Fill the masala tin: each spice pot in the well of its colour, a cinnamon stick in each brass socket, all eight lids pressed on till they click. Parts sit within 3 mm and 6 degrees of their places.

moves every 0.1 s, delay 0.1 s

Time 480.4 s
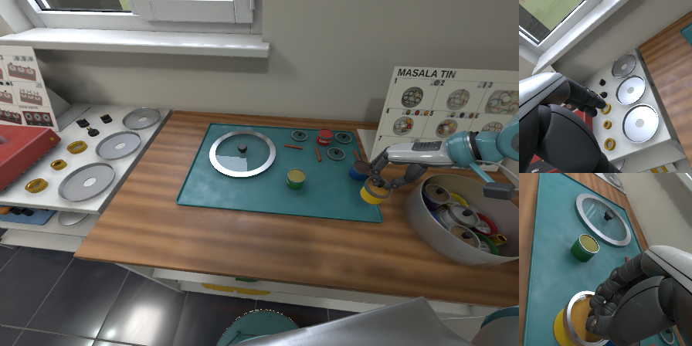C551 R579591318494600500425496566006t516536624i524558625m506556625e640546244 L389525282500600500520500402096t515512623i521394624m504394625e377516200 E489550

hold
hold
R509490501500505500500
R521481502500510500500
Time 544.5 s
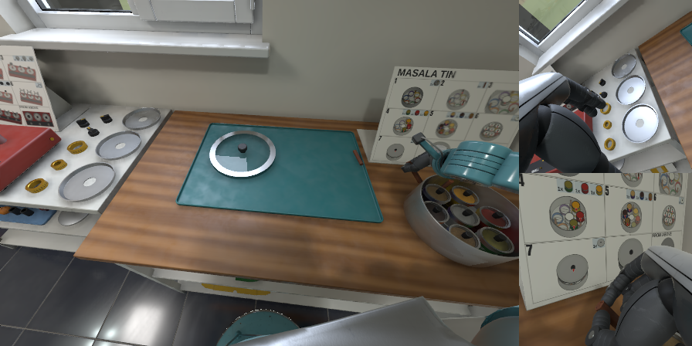C551 R615604343483592536585495553001t518535606i519557608m506544565e640541253 L389525282500600500520500402096t515512623i521394624m504394625e377516200 E489550

R507484489483500489500
R508487488483501489500
R509489487483501489500
R510491486483501489500
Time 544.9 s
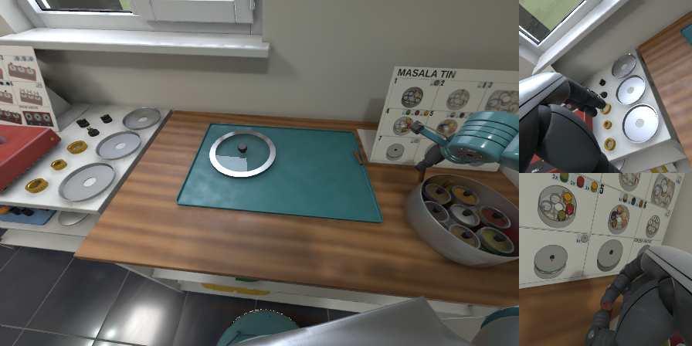C551 R619598337498599513584495554001t519535606i519557608m506544565e639540256 L389525282500600500520500402096t515512623i521394624m504394625e377516200 E489550

R511493485483501489500t500503500i500497499
R511494483483501490500i500498499
R512493482485500490500t499500502i500500501m500499510
R511485484490500493500t499503501i500498501
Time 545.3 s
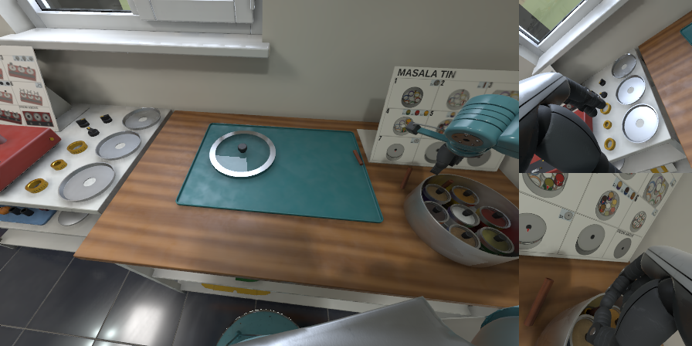C551 R624595329513599489584495554000t519538605i519553606m506544565e638540261 L389525282500600500520500402096t515512623i521394624m504394625e377516200 E489550

R510478487495500496500m500500508
R514479484497498498500t500504500
R521487478498497498500t500504500e506504469
R531496471498496498500t500501499i500498499m500500499e506507457
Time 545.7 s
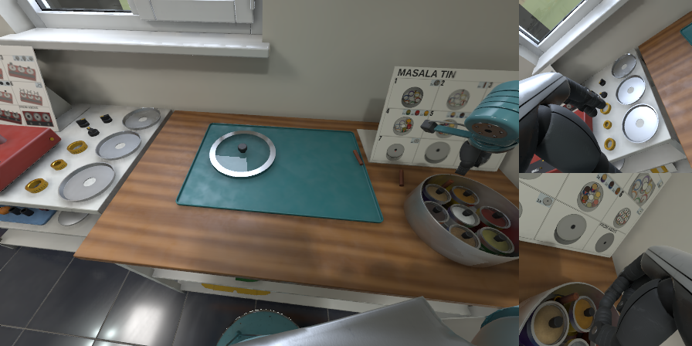C551 R630587322519597482582494557000t518540606i519552608m506544574e639539257 L389525282500600500520500402096t515512623i521394624m504394625e377516200 E489550

R537503465497494497500t501503498i501496498m500500497
R539506461496493497500
R539509459496493496500i501496498m500500497
R536510461496493495500m500500497e491500446
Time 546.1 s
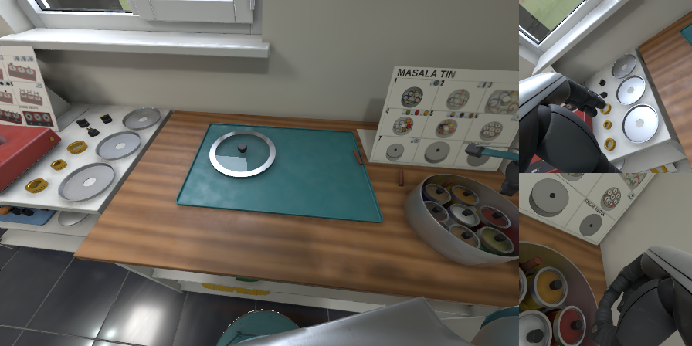C550 R645588308524595480577494564000t518540606i520552608m506544571e640541236 L389525282500600500520500402096t515512623i521394624m504394625e377516200 E489550

R532512463497493495500m500500497e488500451
R523515471497494496500m500500497e489500464
R514516482498495497500m500500497
R506511492m500500497
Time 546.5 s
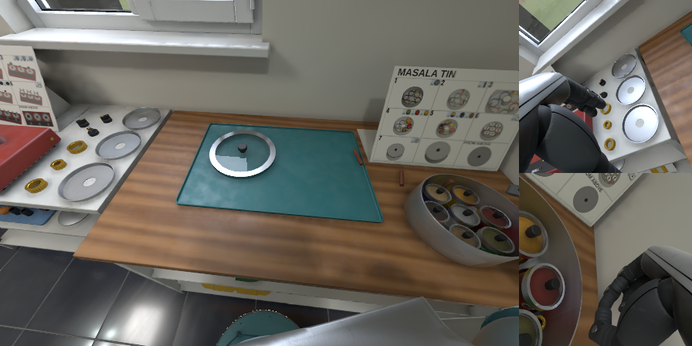C550 R657593294532592478570492571000t518540606i520551608m506544568e636540216 L389524282500600500520500402096t515512623i521394624m504394625e377516200 E489550

Rm500500497
Rm500501498
hold
hold
R500493501501495501500t500502499i500498499m500500501
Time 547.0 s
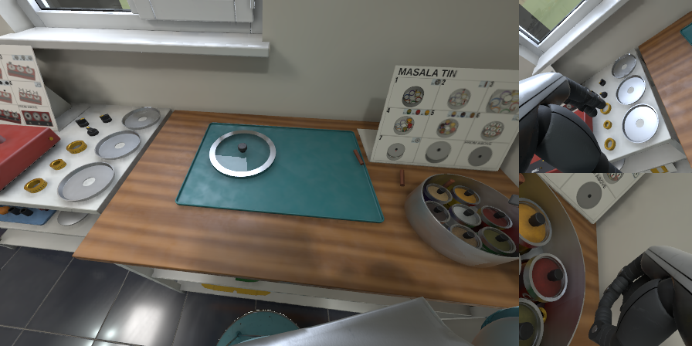C551 R658595293534592478569492572000t518540606i520551608m506544565e635540213 L389524282500600500520500402096t515512623i521394624m504394625e377515200 E489550

R500486502501490502500t500497500i499504499m500499504
R499480504501485503500t500492501i499510500m500498508
R499478508502482503500t500490502i499512500m500501505
R499480513502481504500i499509501m500501504
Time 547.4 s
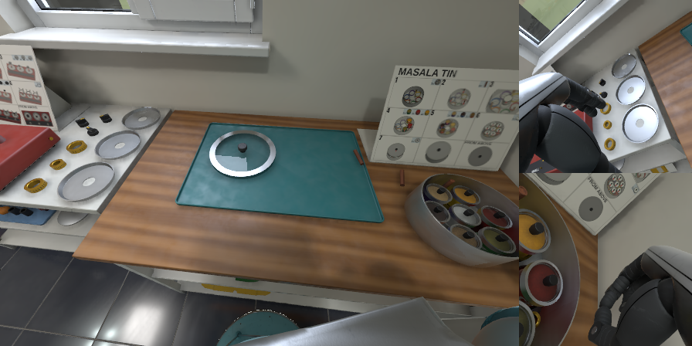C551 R658590294534593484560492580000t518538606i519555607m507543568e634539209 L389524282500600500520500402096t515512623i521394624m504394625e377515200 E489550

R498485518501481504500t500496499m500500503
R498490523501481504500t500499499e504500507
R497495526502481504500
R497499527501481504500
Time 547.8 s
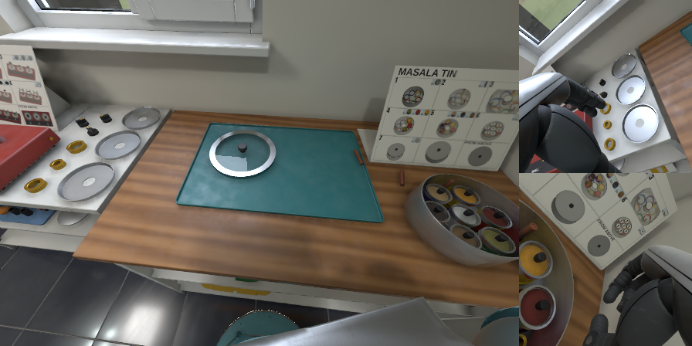C551 R657584301532595495536493593008t518531606i518564608m507543573e633537209 L389525282500600500520500402096t515512623i521394624m504394625e377516200 E489550

R497503527501481504500
R497505528501481504500
R498506528500481504500
R497507528500481503500e508505525
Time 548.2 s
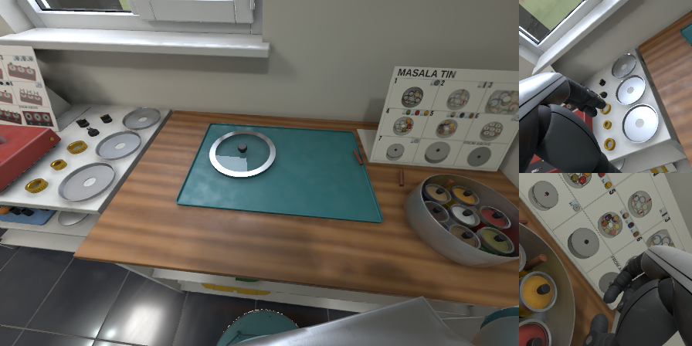C551 R655585313526596504510493599008t518531607i518564608m507543574e636537216 L389525282500600500520500402096t515512623i521394624m504394625e377516200 E489550

R496508528500481503500e507508525
R495509528500481504500e507508530
R494510528499481504500e506507533
R491509529499481503500
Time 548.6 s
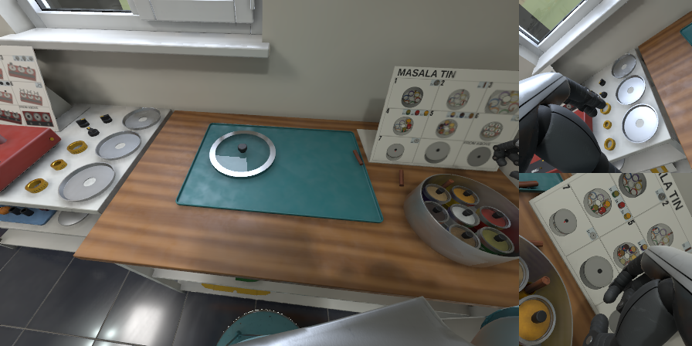C551 R654588325519598510483493598008t518531607i518564608m507543574e639540227 L389525282500600500520500402096t515512623i521394624m504394625e377516200 E489550

R489510529499481503500
R486510527498481503500
R483511526498481503500
R478511523498481503500
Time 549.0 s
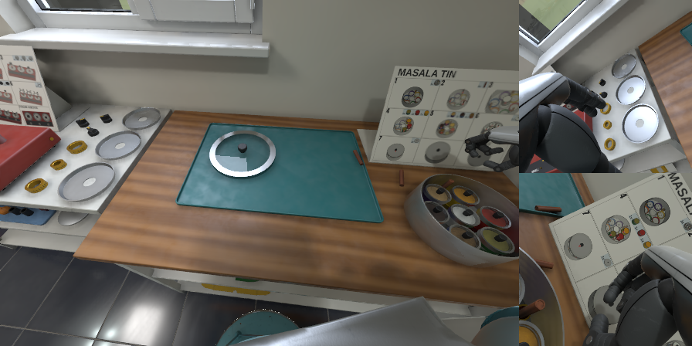C551 R649592337511599512458494590008t518531607i518564608m507543574e641541242 L389525282500600500520500402096t515512623i521394624m504394625e377516200 E489550

R474511520498482503500
R471511515497482503500
R469513512497481503500
R469517510497481503500
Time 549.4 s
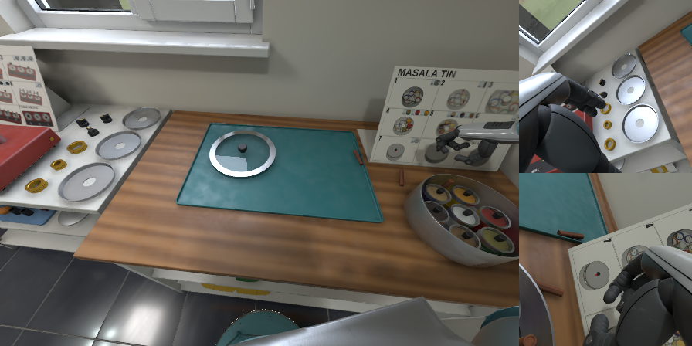C551 R638596346503599510435494576008t518531607i518564608m507543574e639541256 L389525282500600500520500402096t515512623i521394624m504394625e377516200 E489550

R471522509497481502500
R476529506496481502500
R483533505497482502500
R490532503497485501500
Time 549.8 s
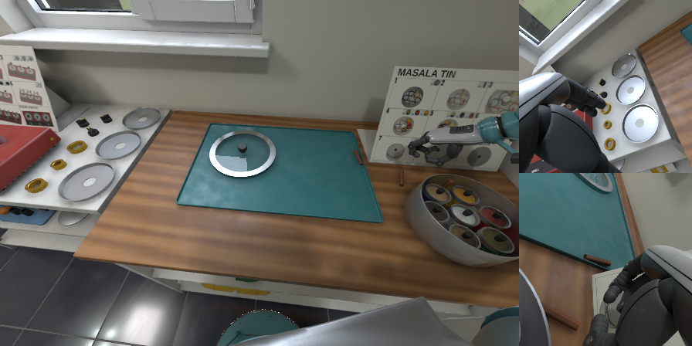C551 R626605349498600506417495556008t518531607i518564608m507543574e635541269 L389525282500600500520500402096t515512623i521394624m504394625e377516200 E489550

R495525502498489501500
R498514501499494501500
R500505500
hold
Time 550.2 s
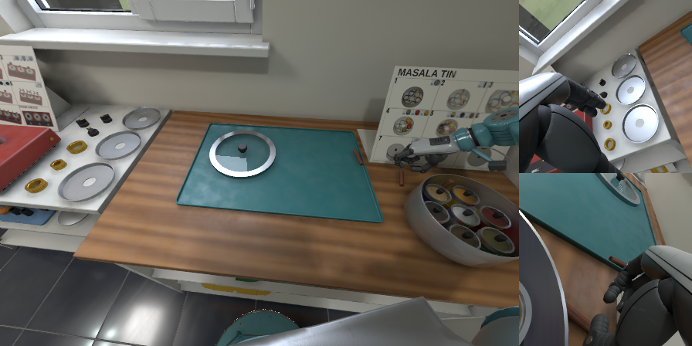C551 R623616350495600502409494541008t518531607i518564608m507543574e630545279 L389525282500600500520500402096t515512623i521394624m504394625e377516200 E489550

hold
hold
R499506496501500503500t500503500i500498500
R497513492503500506500t500503499i500497499m500500499
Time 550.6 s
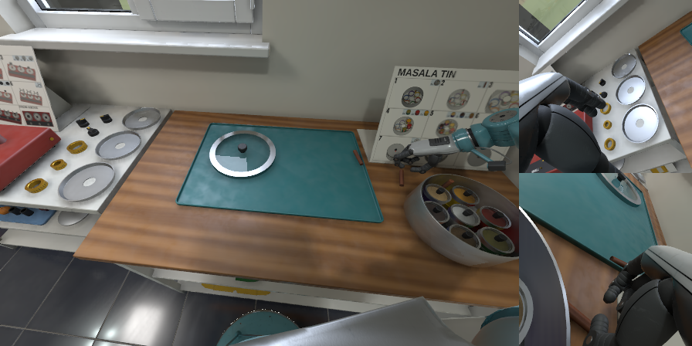C551 R623616350494600502409494541008t518531607i518564608m507543574e630545279 L389525282500600500520500402096t515512623i521394624m504394625e377516200 E489550

R497516491503500506500t500502500i500498500m500500501
R497515494502500504500t500503500i501495500
R499513497501500502500
R499511499t500503500
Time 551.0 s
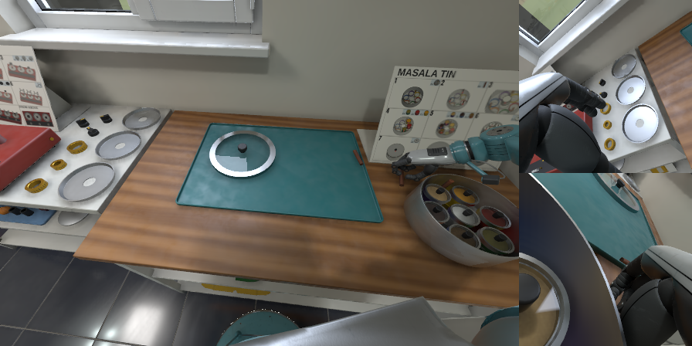C551 R622622347487599506410486541003t518534607i518560608m507543574e631547278 L389525282500600500520500402096t515512623i521394624m504394625e377516200 E489550

R500507500t500499499i500499499m500501500
Rt500502498i500497498m500500497
R496502502
R493501504m500500497
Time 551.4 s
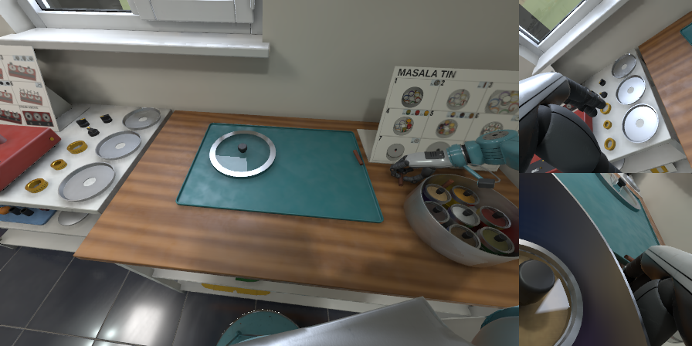C550 R622625347487599506410486541001t518534606i519558607m507543573e630549279 L389525282500600500520500402096t515512623i521394624m504394625e377516200 E489550

R490500505i500498500m500500497e500504499
R490500504
R491500503t500501500i500499500m500499500
R492500504t500499500i500501499m500500502
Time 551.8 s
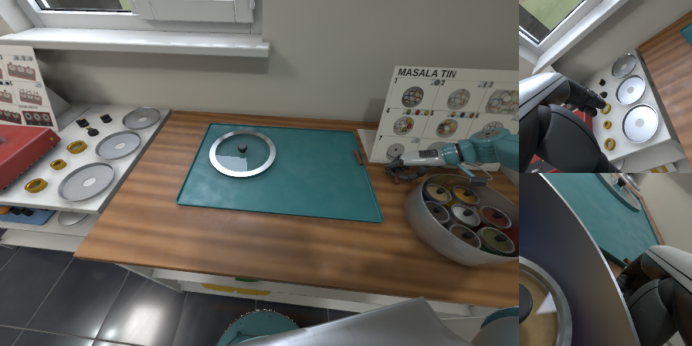C551 R618625348487599506410486541000t518535605i518557607m507543570e630550279 L389525282500600500520500402096t515512623i521394624m504394625e377516200 E489550

R494500503t500498500i500502499
R498499502t501500500i500500499
R502490502499500498500t500499500i500500501
R504481504498500496500t500497501i499504501m500500501
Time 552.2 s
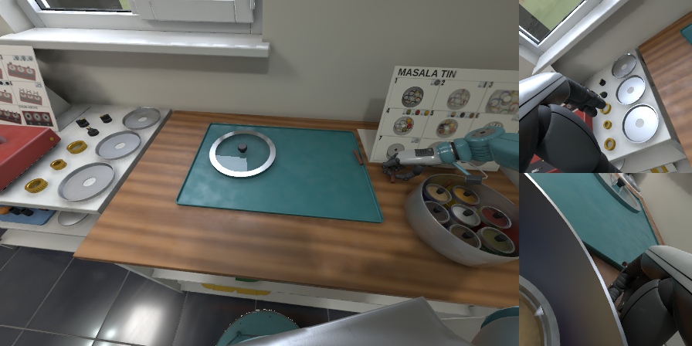C551 R616624349487599506410486541002t518534605i519558606m507543572e630549279 L389525282500600500520500402096t515512623i521394624m504394625e377516200 E489550

R506481506498500494500i499505501m500500502
R506486506497500494500
R505493504498501495500
Ri500501500
